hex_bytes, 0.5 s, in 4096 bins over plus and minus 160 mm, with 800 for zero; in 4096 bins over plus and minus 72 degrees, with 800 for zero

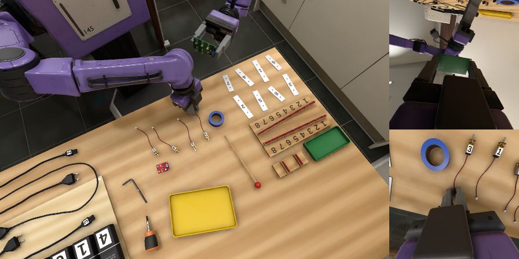R -22 611 285, 17 98 -12, -58 0 -81, 13. L 21 467 425, -52 0 -85, 85 0 -52, 74. Camera 634, -3 95 33, 100 3 0

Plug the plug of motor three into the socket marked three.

7F87FC83D8037FF7ECDD2800800800800800800520
